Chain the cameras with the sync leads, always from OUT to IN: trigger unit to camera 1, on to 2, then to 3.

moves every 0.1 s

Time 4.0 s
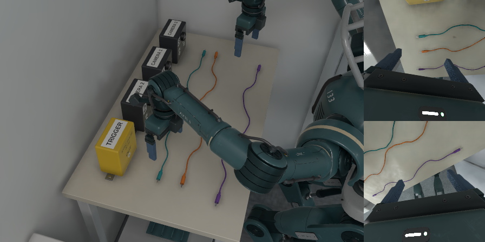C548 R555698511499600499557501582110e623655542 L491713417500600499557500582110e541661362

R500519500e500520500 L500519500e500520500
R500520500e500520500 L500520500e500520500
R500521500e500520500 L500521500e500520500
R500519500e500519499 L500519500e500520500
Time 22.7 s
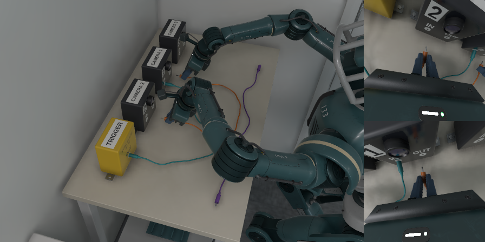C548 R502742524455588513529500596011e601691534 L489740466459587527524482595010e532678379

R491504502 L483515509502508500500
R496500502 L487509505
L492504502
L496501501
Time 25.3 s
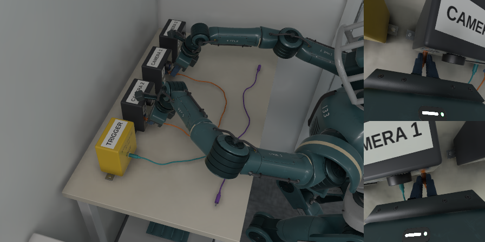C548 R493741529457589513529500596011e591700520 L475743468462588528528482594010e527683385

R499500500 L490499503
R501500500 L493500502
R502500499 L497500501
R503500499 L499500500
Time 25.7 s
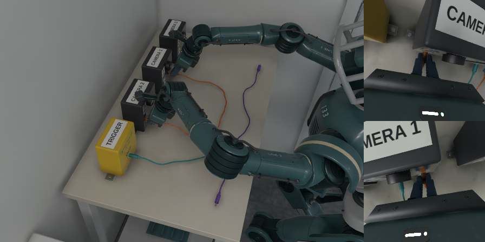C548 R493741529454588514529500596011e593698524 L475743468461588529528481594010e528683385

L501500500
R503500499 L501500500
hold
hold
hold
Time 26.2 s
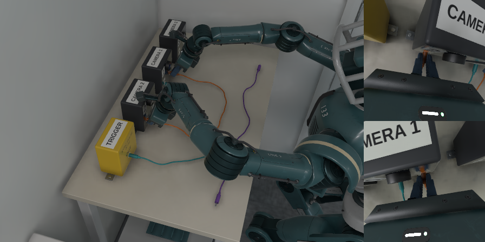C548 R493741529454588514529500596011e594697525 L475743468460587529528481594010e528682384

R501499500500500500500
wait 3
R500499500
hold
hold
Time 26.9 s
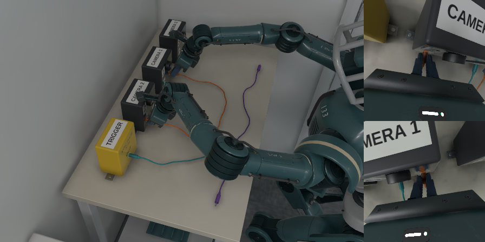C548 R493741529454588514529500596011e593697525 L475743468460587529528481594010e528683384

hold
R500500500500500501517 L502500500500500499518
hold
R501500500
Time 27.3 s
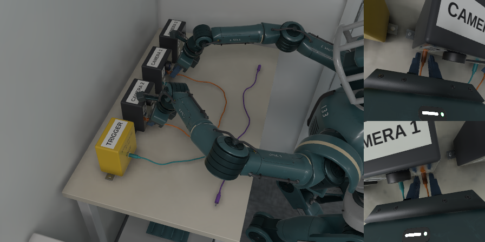C548 R493741529453587514529500596028e594697525 L476743468460587529528481594025e528683384

hold
hold
R503497499500500499500 L502496498
R508492498500500498500 L506490495
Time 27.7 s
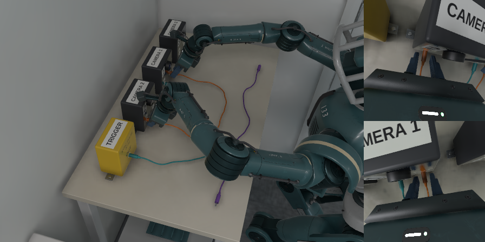C548 R494741529454588514529500596028e594697526 L476742467460587530528481594028e528682384

R515484497 L514481488500498500500
R521477497500502500500 L521473480499494501500
R528477501500510500500 L525477469498486501500
R534483507499522500500 L527488458497477500500
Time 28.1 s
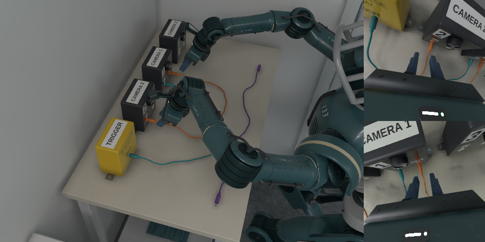C548 R505732529456588519539500592028e601688532 L486732457456587522514483597028e533677375

R538492511499529500500 L528498452496471499500
R540498512500531499500 L530501452496469499500e513493482
R541501512500532499500 L532502453496469499500e512495484
R541501510500532500500 L533503454495470499500e511495487
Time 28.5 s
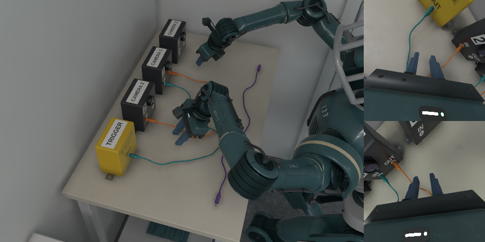C548 R522731533469588536576500565028e609679536 L499732436452588496470487595028e540674366

R542501509500532500500 L534503454495469498500
R542501508500532500500 L534503454496469497500
R543502508500532499500e512487500 L535502453496469497500
R542501508500532499500e511488500 L534502454496470497500
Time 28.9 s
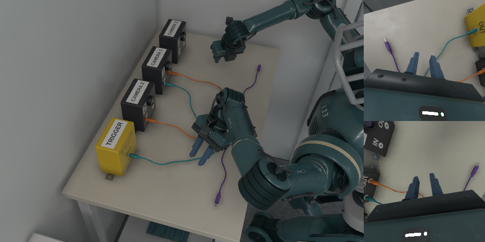C548 R540731537489588546597500523028e615672537 L514733417462588472431493572028e545673360

R542501509500532500500e511491502 L533503456497470497500e514501482
R541502508500532500500e512493504 L532503458497471497500e522492483
R542502508500531499500e512494505 L528504464497475497500e523488487
R542501508500531499500e514494507 L521506472498480497500e519490491
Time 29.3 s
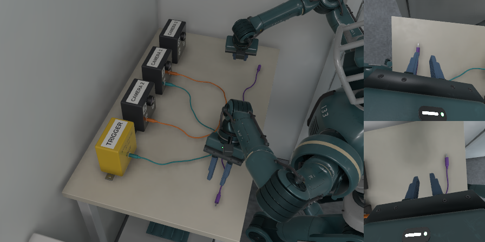C548 R559732541512588546597500475028e621669539 L527735400479588458409498541028e553672352

R540502508500531500500e515496508 L513507483499487498500e513492496
R538502507500530500500e516497509 L506506493499493499500e508492502
R533504506500525500500e514499508 L502504498499496499500e503493504
R524507504500519500500e510500507 Le501497502
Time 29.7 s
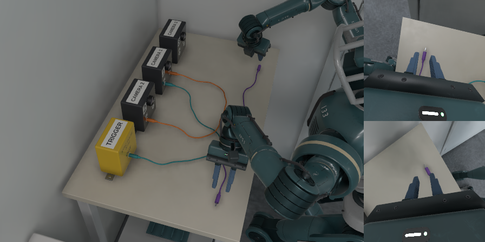C548 R574734544528588538579501439028e628667543 L530737397485588455405500531028e556669352

R514507503500513499500 L499500499500500500500
R506505501500507499500
R502503500500503500500 L500500500
R500502500
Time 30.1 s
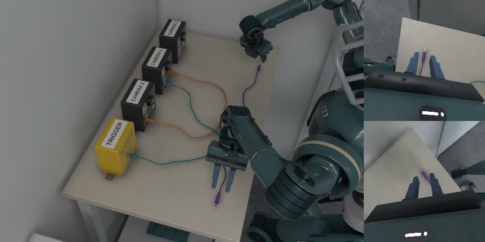C548 R577736545532588534573500431028e629668544 L530737397485588455405500532028e557669352

hold
hold
R500501500500500500512 L500501500
R501505502 L499506500
R502511503500499500500 L498512499
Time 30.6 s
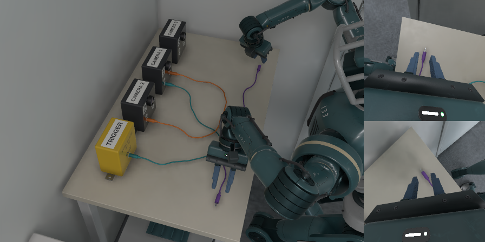C548 R577737545532588534573500431037e629669545 L529738397485588455405500532028e556669352

R503519504500498500500 L498518499
R503524504 L499523500
R502523502499499500500 L499522500
R500518501 L499518500
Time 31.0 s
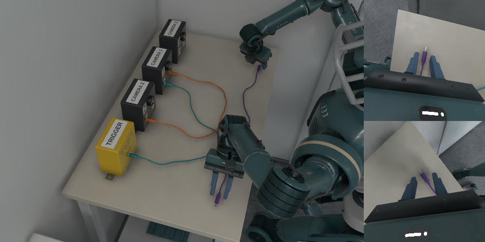C548 R578746546532588535574500433040e628672547 L529747397485588455405500532028e552670353

R500512500e497510507 L500511500
R500506500e499510507 L500505500
R500502500e500505504 L500502500
Re500502501
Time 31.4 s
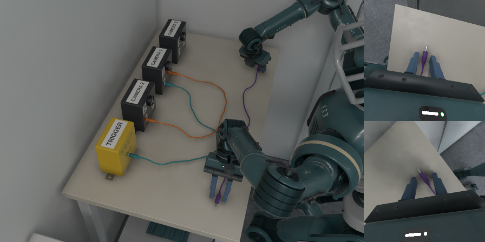C548 R578749547532588534574500433040e628675550 L529750397485588455405500532028e551671354

hold
hold
R500500500500500500460 L500500500500499500472
hold
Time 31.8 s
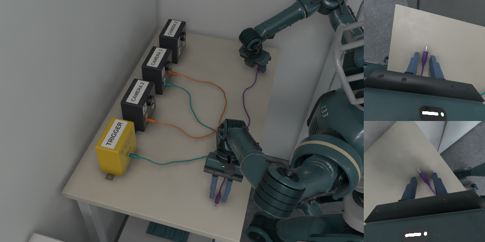C548 R578749546532588534574500433037e628676550 L529750397485588455405500531023e551671354

hold
hold
hold
hold
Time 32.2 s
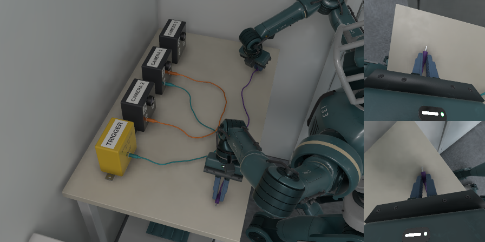C548 R578749546532588535574500433011e628676550 L529750397485588455405500531010e551671354

R500499500 L500499500
R500495500 L500492501
R499489500 L499483503500501500500
R497480500500498500500 L496471511501505502500
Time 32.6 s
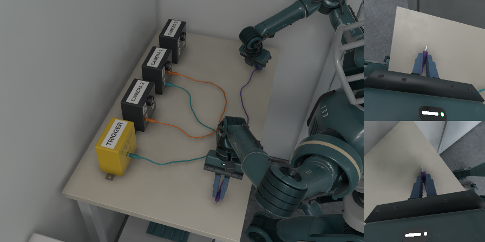C548 R578747546532588534574500433010e628675549 L529747397485588455405500531010e552670354

R494473501499494499500 L492463521502510503500
R487473502498484496500 L487471535503518506500
R478478502496475493500 L482483547504525508500
R471486503496471492500 L480494553506528509500
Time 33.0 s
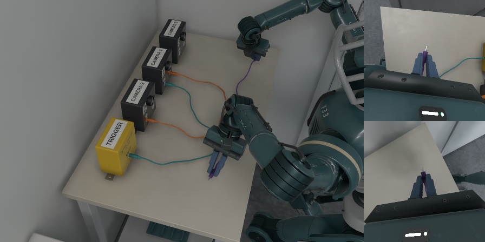C548 R572736547528588538587493451010e627673547 L523734411468588465416491554010e554663361

R467493504497470492500 L480499554507528508500
R465497504498469492500e479504488 L479501555508529507500
R465500504498469491500 L479501556510529507500
R465501504500469491500 L480501555511529506500
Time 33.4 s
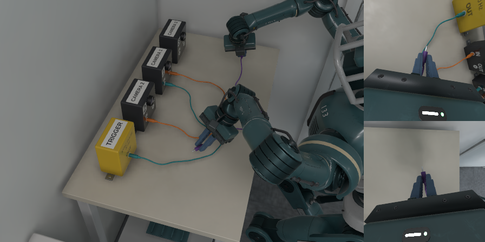C548 R557734549520587546598480495010e618675542 L514734435449585493447475581010e549662368

R465501504501469492500 L480501555510529505500e481515505
R465500504501469492500 L480501555511530503500e480518505
R465501504502470492500 L480502554511529502500e481518505
R465501503504470492500 L480501555512529502500
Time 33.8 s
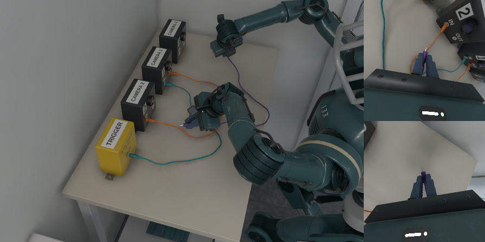C548 R542734550508584554587468537010e610678537 L505734459449581528487461591010e541668372

R466501503504470493500 L479503553512528501500
R465501504505469493500 L477508548511527499500
R466502504506469494500 L476513540509523499500
R465505504507469495500 L475517527506514499500
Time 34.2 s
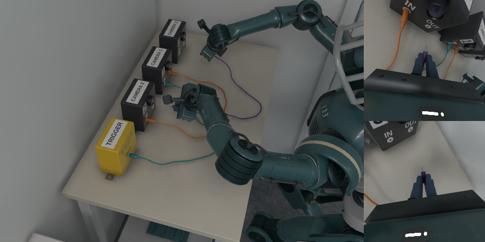C548 R527735552490579560558456568010e606682534 L496738479466576556520448583010e532678378

R467508505507470496500 L478517513
R472515505506474496500 L485511505
R476518505505480498500 L492504502
R481516505503488499500 L497501500
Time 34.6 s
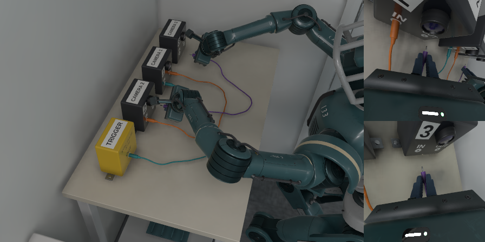C548 R514740554471575560527446580010e603687535 L489742483469574559524446581010e529682381

R485510504
R491505503
R495502501
L500500500
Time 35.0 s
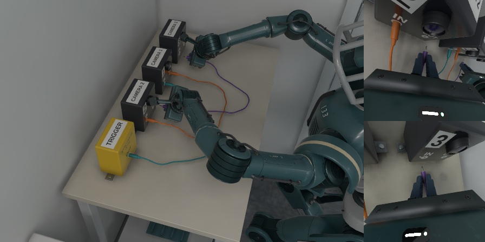C548 R510743555469574559523445580010e600691533 L489742483469574559524446581010e529682381

hold
hold
R498497504 L496501499
R495496507 L491501497
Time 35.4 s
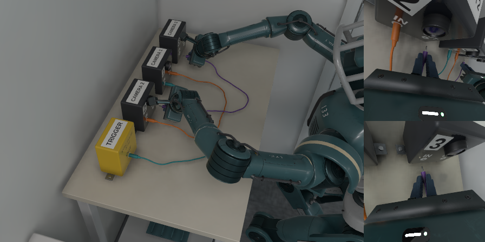C548 R509742556469574560524445580010e600691533 L488742483469574559524446581010e529682381

R494496506 L490502497
R494497505 L492501498
R494498504500501501500 L493501499
R494499503 L493501501
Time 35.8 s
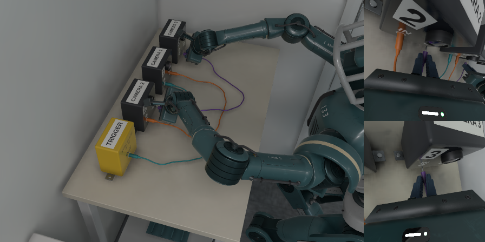C548 R506742558469574559524446580010e598693531 L484743482469574559523446581010e528684381

R494499502 L493500502
R495500501 L495499502
R496500502 L497500501
L498500500501500501500
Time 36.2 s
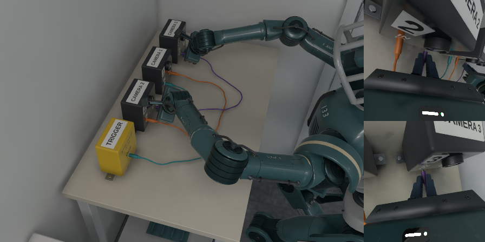C548 R505741558469574559524446580010e597694529 L483743482469574559524446581010e527685382

hold
hold
L493500502
R497500502 L488499504
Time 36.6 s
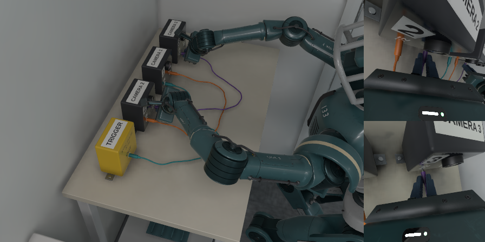C548 R505741558469574559524446580010e597695529 L481743483469574559524446580010e527685382

R492500503 L486499504
R489499504 L485498504
R487499504 L488499503501499501500
R485499505
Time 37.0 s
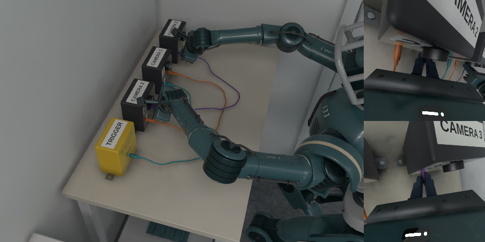C548 R503741559471575559524446581011e593698525 L480743483471575559524446581010e526686384

R488499504 L494499501
R490498504 L498499501
R496498502 L499500500
R500499501 L500500500
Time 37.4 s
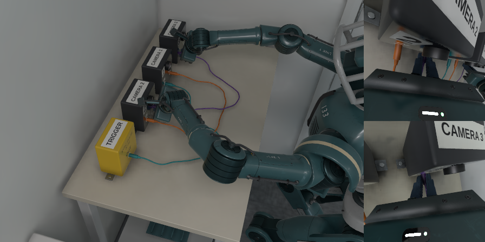C548 R502742559470575559524446580010e593699524 L480743483469574559524446580010e527686384

R503499500 L501500500
R504499499 L501500499
L501500499
hold
hold
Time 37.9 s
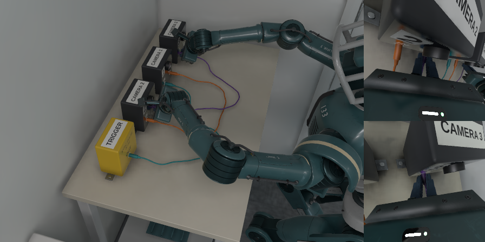C548 R502742559468574559524446580010e595697527 L480743483468574560524445580010e527685383

R501499500500500500500
hold
R501499500 L502500499
hold
R500499500500500500500
hold
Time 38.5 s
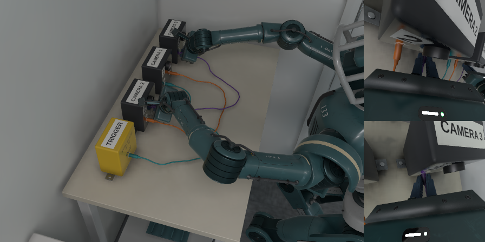C548 R502742559468574559524446581010e595697527 L480743483468574560524445580010e527685383

hold
hold
R500500500500500500518 L502500499499500500518
hold
hold
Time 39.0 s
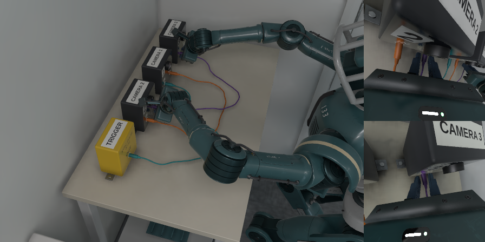C548 R502741559468574559524446581025e595697527 L480743483468574559524446581024e527685383

hold
R502499498 L501498499
R506493494501501499500 L504493495
R512485490 L508487490
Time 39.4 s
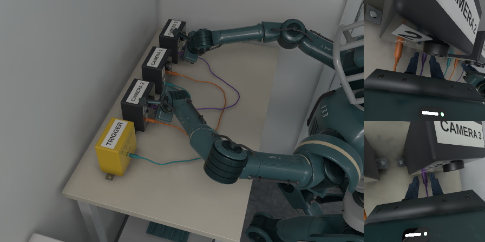C548 R503740558468574560524446580028e595695527 L481742482468574559524446581028e527684382

R518475482 L515476483
R522465478 L522465478
R525458478 L526458478
R526457481499500500500 L526457481
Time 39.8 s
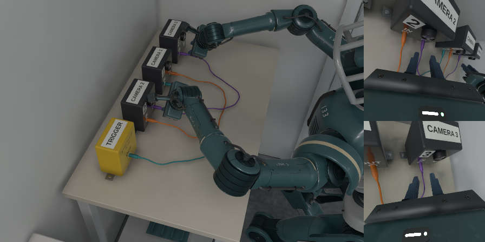C548 R512727550468573560524445580028e603682531 L490728474468574559524446581028e533680371

R525458485 L526458485
R522463488 L523463488
R515475492 L515475492
R507487496 L507487496
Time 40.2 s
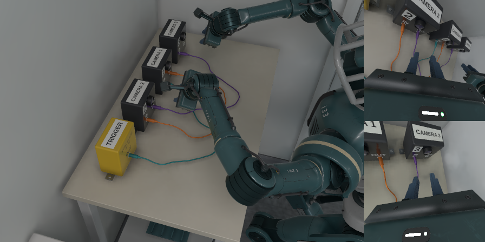C548 R521711544468574560524446580028e611672532 L499713468468574559524446581028e539677364

R502496499 L502496499
hold
R500500500
hold
R499501499499500500500
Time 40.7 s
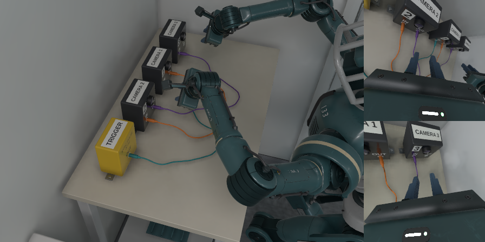C548 R522710544468574559524446580028e611672532 L499712468468574559524446581028e539677364

R495504493496500501500
R490508485490500503500
R482514472482500505500
R475519462476500507500
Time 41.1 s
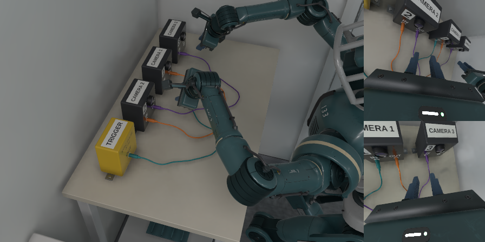C548 R516715535464583544527464589028e608675532 L500712468468574559524446581028e539677364

R472521456473500509500
R470522454471500509500
R470523455471500509500
R469526460473500509500
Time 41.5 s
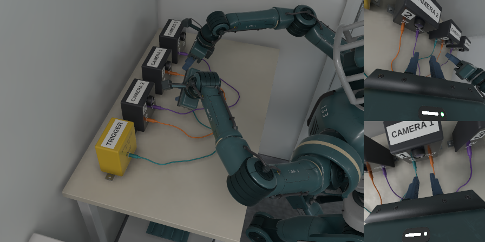C548 R503724516453588507529508595028e602685531 L499712468468574559524446581028e539677364

R468532477483499506500
R469536494493499503500
R475533502
R482525505
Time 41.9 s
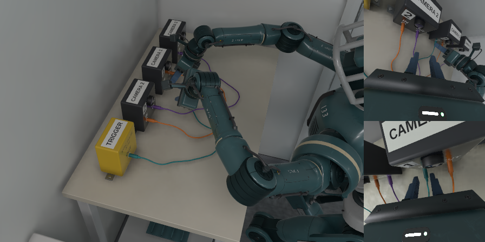C548 R492738513450587497528520594028e594698525 L499712468468574559524446581028e539677364

R490515504
R496508502
R499502501
hold
hold
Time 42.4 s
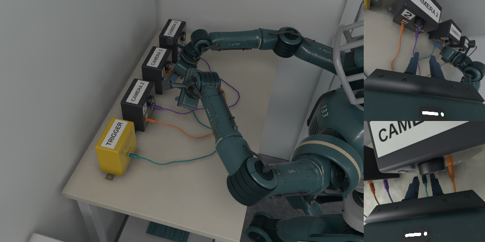C548 R490741513450587497528519594028e592701523 L499712468468574559524446581028e539677364

R500500500500500500472
hold
hold
hold
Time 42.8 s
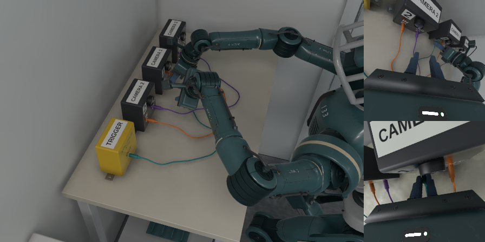C548 R490741513450587497528519594011e592701523 L499712468468574559524446581028e539677364

hold
hold
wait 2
R496500501
R493500502500500499500
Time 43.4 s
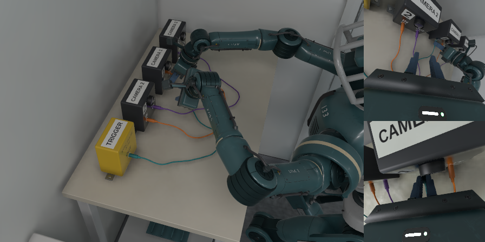C548 R489741514451587497528519594011e591701521 L500712468468574559524446581028e539677364

R489499503
R487499504
hold
R491500503
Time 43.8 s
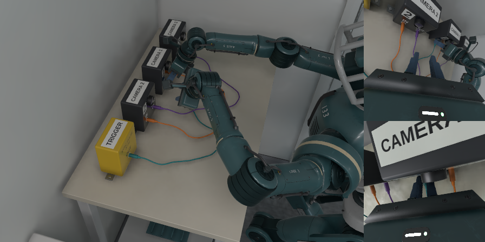C548 R488741514453588496528519594011e587703511 L500712468468574559524446581028e539677364

R496500501
R500501500
R502501499
R503501499
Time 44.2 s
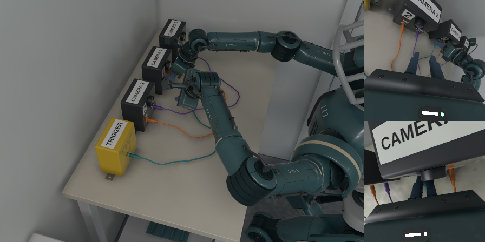C548 R488741514450587497528519594011e590702518 L499712468468574559524446581028e539677364

R503501499
hold
hold
R500500500500500500500
hold
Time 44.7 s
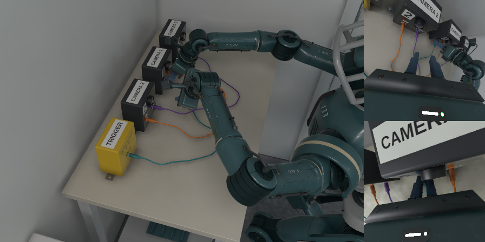C548 R488741514450586497528519594011e590702519 L499712468468574559524446581028e539677364

hold
hold
R501500500500500500517
hold
hold
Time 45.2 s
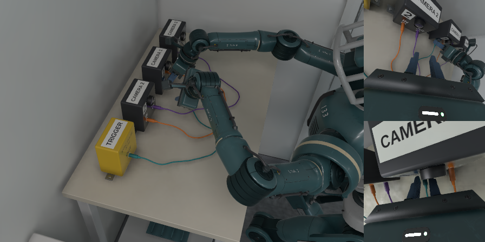C548 R488741514450586497528519594026e590702520 L500712468468574559524446581028e539677364

hold
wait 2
R502497500500500499500
R508493499
R515484498
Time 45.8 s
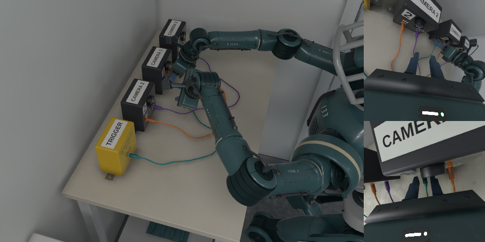C548 R489740514450587497528519594028e591700521 L499712468468574559524446581028e539677364

R523472499
R528463497
R531458496499500499500
R530457494
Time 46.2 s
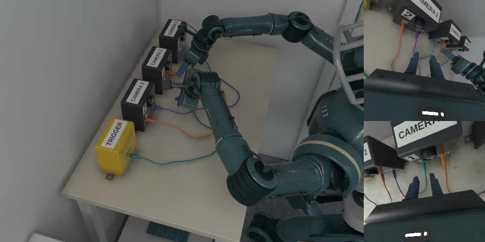C548 R501725513450587497528519594028e600690532 L499712468468574559524446581028e539677364

R528459494
R523467495
R515479497
R507490498
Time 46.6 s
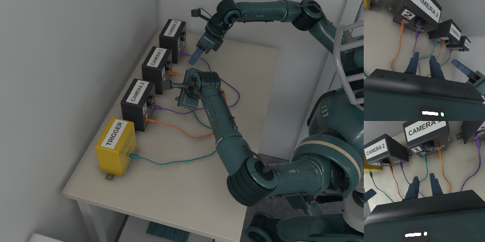C548 R511711511451587497528519594028e607682536 L500712468468574559524446581028e539677364

R502496499
hold
R500500500
hold
